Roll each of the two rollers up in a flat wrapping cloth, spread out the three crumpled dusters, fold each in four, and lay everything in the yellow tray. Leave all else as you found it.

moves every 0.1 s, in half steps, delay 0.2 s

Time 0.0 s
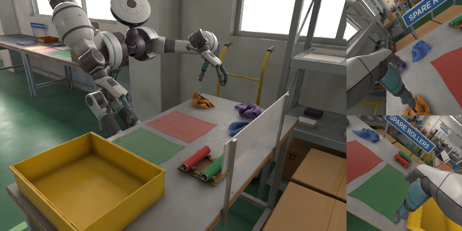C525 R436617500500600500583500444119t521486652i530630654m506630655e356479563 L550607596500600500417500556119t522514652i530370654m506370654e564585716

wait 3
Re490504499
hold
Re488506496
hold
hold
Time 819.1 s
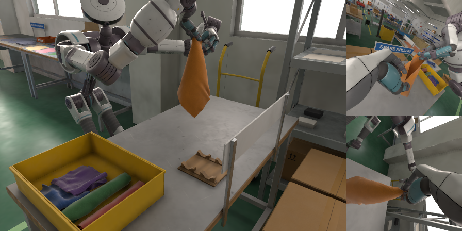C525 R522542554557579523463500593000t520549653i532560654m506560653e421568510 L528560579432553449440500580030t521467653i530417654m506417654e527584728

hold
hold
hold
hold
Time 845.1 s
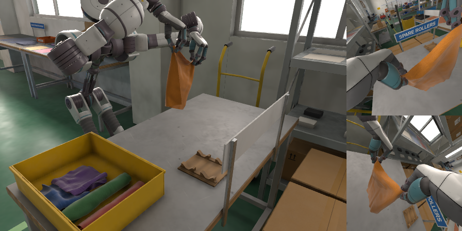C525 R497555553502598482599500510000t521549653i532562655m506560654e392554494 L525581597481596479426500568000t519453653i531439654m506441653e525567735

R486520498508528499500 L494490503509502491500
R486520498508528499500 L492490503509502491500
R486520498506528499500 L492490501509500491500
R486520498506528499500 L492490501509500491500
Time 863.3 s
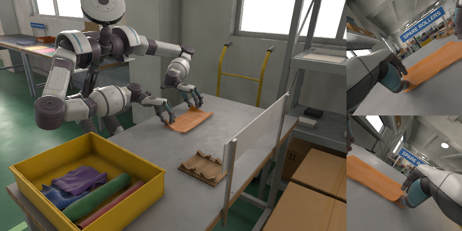C525 R489646545546583469569444454021t521537654i530579655m506579654e362613494 L528647596541583463438555556020t521462653i530422655m506421654e518598742

R495500503503500505500e505490497 L494498503502500502500
R489498509505500509500e505488497 L488498511505500507500
R480496515509500511500e503486496 L482496516511500512500
R475496519512500516500 L479494519514500514500
R471492518513500520500 L477492523518500519500
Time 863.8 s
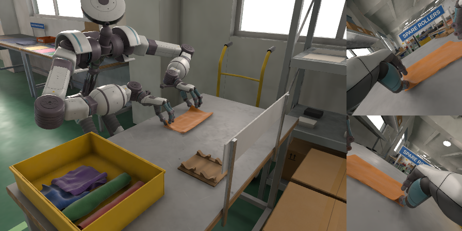C525 R488646546544585470570447453021t521537654i530579655m506579654e362612493 L527647597540585464437553557020t521462653i530422655m506421654e518597743

R474486517517500525500 L479488523521502521500
R480476513517494526500 L484476516523508521500
R489466507517490526500e506450487 L493464505521512521500
R496458501515486524500e500444484 L500458500519514521500
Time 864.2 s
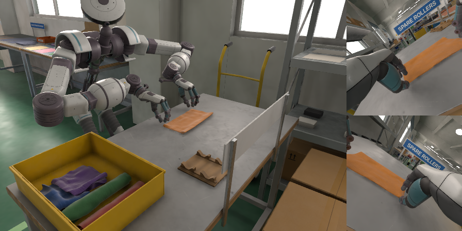C525 R481645551530593480578464448021t521537654i530578655m506579654e363608492 L521645603527593476431536563020t521462653i530422655m506422654e518593744

R500458498513484522500e498448486 L505458497520516519500
R507458495511480520500e499452490 L507458493516520514500
R513458492510478517500e497456490 L512458489515522510500
R516458488508478515500e499458492 L516460488513522510500
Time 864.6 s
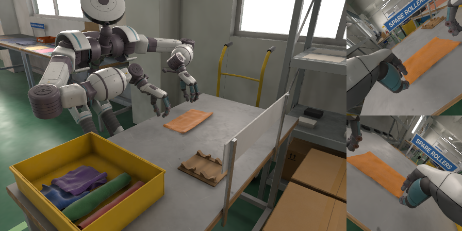C525 R480637551515598491587482454021t521537654i530578655m506579654e363598489 L520637603512599488435517574020t521462653i530422655m506422654e520585744

R516462488506478513500 L516462486513522510500
R514464488507480511500 L514466488511520508500
R512470489507482511500 L511472491509518507500
R509478493505488509500 L507478493505512505500
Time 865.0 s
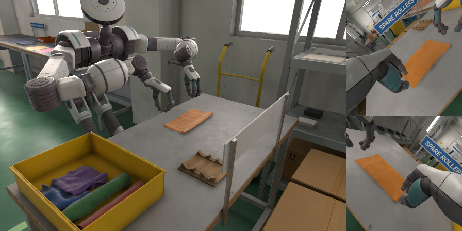C525 R482630550506600497594493467021t521537654i530578655m506579654e364590488 L523630601504600495446507584020t521462653i530422655m506422654e522580741

R506486497501492504500 L505486495503508505500
hold
R500498498500498500500
L500498500
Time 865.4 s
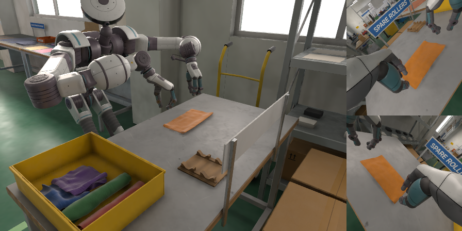C525 R484625548500600500597500477021t521537654i530578655m506579654e365586487 L524625600500600500455500589020t521462653i530422655m506422654e523578738

hold
hold
hold
R508500499500494500500t500497500i500503500m500503500 L499502496500506500500t500504500i500496500m500497500
R519500497500488500500t500493500i500506500m500506500 L495502491500512500500t500507500i500493500m500493500e503494494
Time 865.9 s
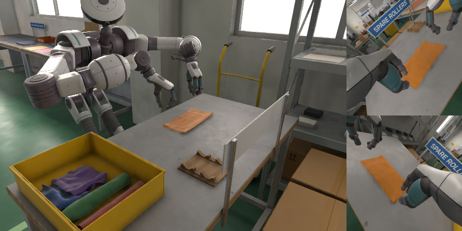C525 R484624548500600500597500477021t521537654i530578655m506579654e364586487 L524624600500600500455500589020t521462653i530422655m506422654e523578738

R531500494500480500500t500491500i500509500m500509500 L492502487500518500500t500510500i500490500m500490500
R537502493500476500500t500490500i500510500m500510500e518496502 L490500484500524500500t500509500i500490500m500490500
R544502492502470500500e520494503 L486500482500528500500m500494500
R545502492502468500500 L487500480500530500500
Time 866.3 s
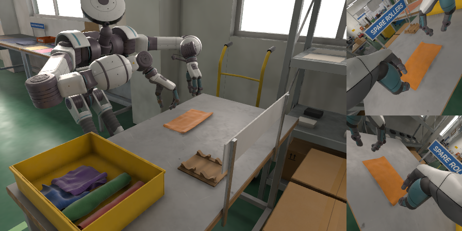C525 R488625548500600499599500485033t521531654i530584655m506585654e366586487 L523625598500600500461500592034t521469653i530415655m506415654e524577737

R546500490502468498500 L485502478500530500500
R548500490500468498500 L487502478500530500500
R548500490500468498500 L487502478500530502500
R547500492500468500500 L487502478500530502500
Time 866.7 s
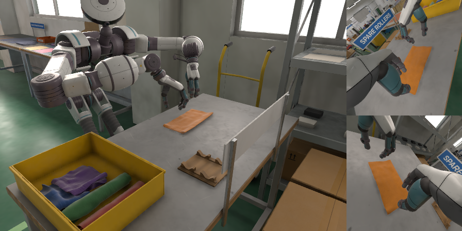C525 R497625546499600500600501508046t521525654i530591655m506591654e371585488 L521625594500600500482500598045t521474653i530409655m506409654e525578733

R545502494500468500500 L485504480500530500500
R545506498502468500500e545504512 L483504479500530500500
R544508504502468500500e543504512 L481506477500530500500
R543510510502468500500 L483510475498530498500e509504465
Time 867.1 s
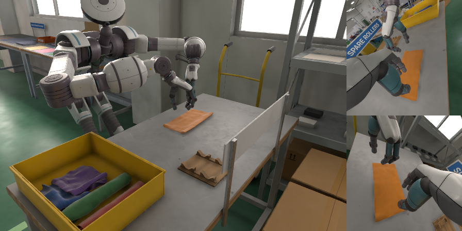C525 R507625545499600500595501531046t521525654i530591655m506591654e379586490 L518625589500600500504500600045t521475653i530409655m506409654e527579728

R543512514504468501500 L479514473498530498500e509508463
R543512514504468501500 L481512473498530498500e509508463
R542516516504468503500 L479514475498530498500e509508463
R542516516502468502500 L479514475498530498500e509508463
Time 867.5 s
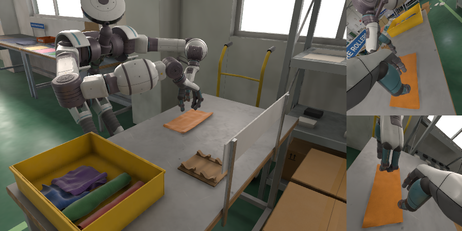C525 R515627546499600501587501550046t521525654i530591655m506591654e389588494 L515627585502600500523500597045t521475653i530409655m506409654e529580721

R542520520502468500500 L479522473498530498500e508516459
R539528524502470500500 L482532471498530498500
R529540524502476502500 L486540472498524498500
R519548525500482502500 L489546474500516498500
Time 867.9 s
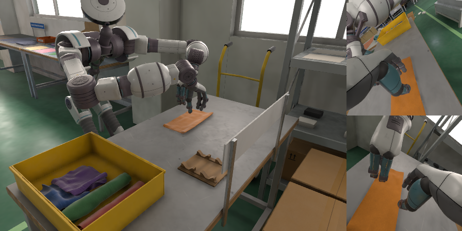C525 R524631551497600503571500571046t521525654i530591655m506591654e402591500 L510631579504600498546500589045t521475653i530409655m506409654e531583713

R509542519500488500500 L495540481500510500500
R504526515 L494526487500506500500
R499512508 L497512495
R499504504 L498502500
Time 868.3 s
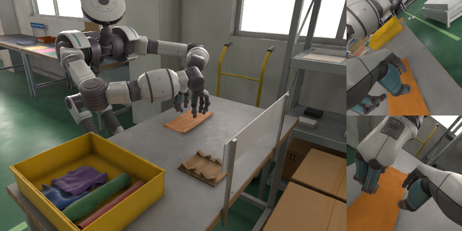C525 R529639556495600503560500580046t521525654i530591655m506591654e410596505 L508639573504600497558500581045t521475653i530409655m506409654e532588705

hold
hold
R498506500 L502506498
R496512501498498500500 L502512498
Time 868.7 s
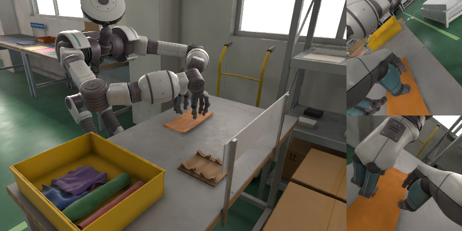C525 R529641557496600503560500580046t521525654i530591655m506591654e410597506 L507641573504600497559500581045t521475653i530409655m506409654e532589705

R495518503e492500497 L500518498502500502500
R495520505498500498500 L500522500
R494524503 L502526500
R493528505 L502528500
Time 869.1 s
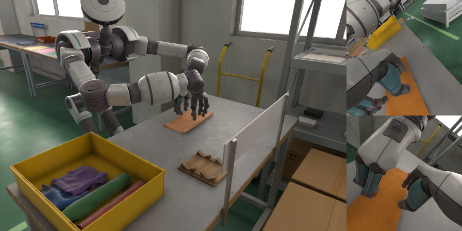C525 R528643557496600502559500581046t521525654i530591655m506591654e410598506 L508643572504600498559500581045t521475653i530409655m506409654e532590704

R498526502 L502526498e499508496
R500522502 L500522498e500500500
R500518500 L500516500e500500500
R498512500 L500510500
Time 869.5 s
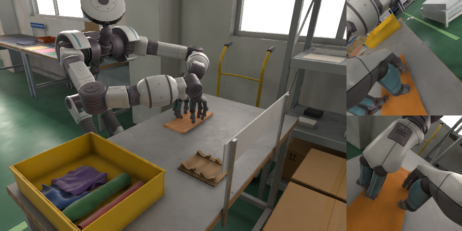C525 R527648558497600502559500581046t521525654i530591655m506591654e408600505 L508648572503600498559500581045t521475653i530409655m506409654e532592704

hold
L502508500502502500500
R502506498500500500500m500500501
Rt501500499 L500508502502500500500
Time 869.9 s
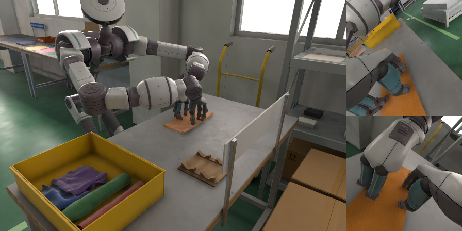C525 R527650558497600502559500581046t521525654i530591655m506591654e408601505 L508650572503600497558500581045t521475653i530409654m506409654e532592704

L500508502t501501500
hold
Rm500501501
Rt500501501i500498500m500499501 Lt500499500i500501500m500502500
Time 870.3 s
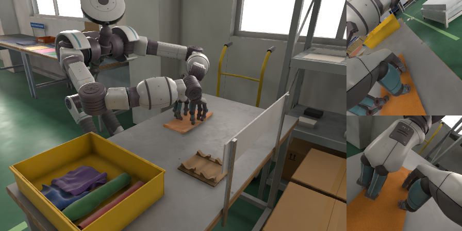C525 R527650558498600502559500581046t522525653i530591655m506590654e408602505 L508650572503600498559501581046t521475653i530409654m506409654e532592704

Rt500504500i500495500m500495500 Lt500495500i500504500m500505500
Rt500504500
Rt500505500i500495500m500495500 Lt500496500i500504500m500505500
R500506500i500495500m500496500 Lt500497500i500504500m500505500
Rt500503500i500495500m500496500 Lt500497500i500504500m500505500
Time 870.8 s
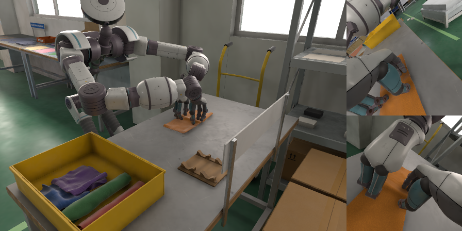C525 R527650558498600502559499581038t522528653i530587655m506586654e408602505 L508650572502600498559501581038t522471653i530412654m506413654e532592704

Rt500504500i500495500m500496500 Lt500497500i500504500m500505500
Rt500504500i500495500m500496501 Lt500496500i500504500m500505500
Rt500504500i500495500m500496501 Lt500496500i500504500m500505500
Rt500504500i500495500m500496500 Lt500496500i500504500m500505500
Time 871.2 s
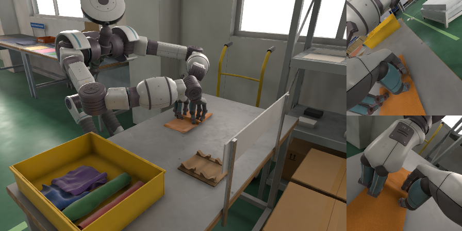C525 R527650558497600502559500581028t522532653i530581655m506580654e408602505 L508650572503600498559500581029t522468653i529416654m506420654e532592704

Rt500504500i500495500m500495500 Lt500496500i500503500m500505500
Rt499505500i500495500m500495500 Lt500496500i500503500m500505500
Rt499505500i500494500m500496500 Lt500496500i500503501m500505500
Rt500505500i500494500m500496500 Lt500496500i500503501m500505500
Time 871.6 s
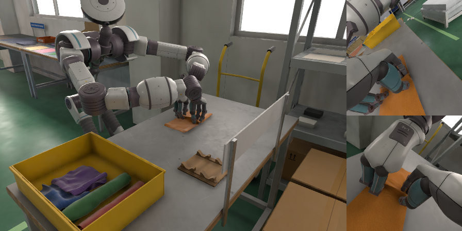C525 R527650558497600502559500581019t522535653i530575655m506575654e408602506 L508650572503600498559500581020t522464653i529420654m506425655e532592704

Rt500505500i500494500m500496500 Lt500496500i500504500m500506500
Rt500505500i500494500m500496501 Lt500495500i501505500m500506500
Rt500505500i500493500m500496501 Lt500495500i501505500m500507499
Rt500506500i500493499m500495500 Lt500497500i500505500m500505499
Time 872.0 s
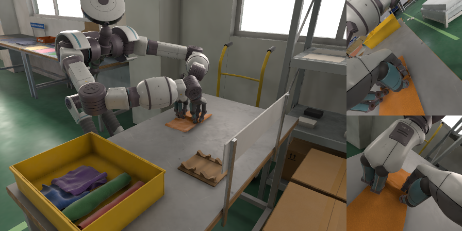C525 R527650558497600502559500581006t522541653i530568655m506569654e408602506 L508650572503600498559500581011t521459653i529425655m506431656e532592704

Rt500507500m500494500 Lt500499499i500506499m500502498
Rt500504499i500496499m500499500 Lt501490497m501506497
Rt501516495i499489496m500495498 Lt502478494i500511496m501510496
Rt502526491i499482493m501492496 Lt504469489i499517493m501513494
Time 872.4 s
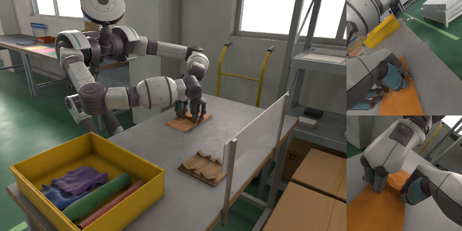C525 R527650558497600502559500581001t522543655i530565656m506565655e408601505 L508650572503600498559500581009t521460654i530428655m505433656e532592704

Rt503534487i499478490m501489495 Lt503473489i499516493m501511495
Lt504474489
hold
Ri500477490 Lt504474489i499516493m501512494
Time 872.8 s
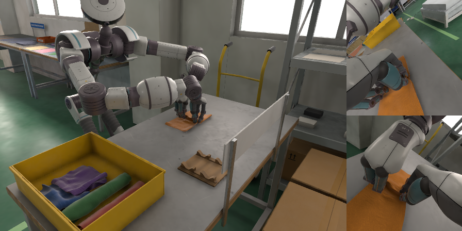C525 R527650558497600502559500581000t522544654i529564655m506563655e408601505 L508650572503600498559500581000t521452652i530433654m506435655e532592704

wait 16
R503500496 L500498500
R503488496 L500486500
R503472496 L500472500
R500458498 L500460502
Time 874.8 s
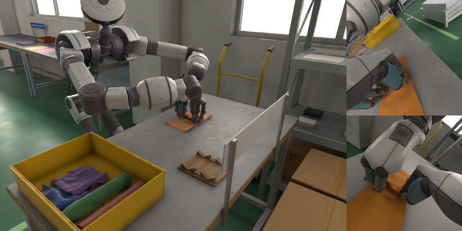C525 R527650558497600502559500581000t522545654i529564655m506563655e408601505 L508650572503600498559500581000t521452652i528433653m506435655e532592704

R500450500 L498450502
R500446500e505470495 L498448502
R502444498e505466495 L500446500
R502446498e505468497 L500448502
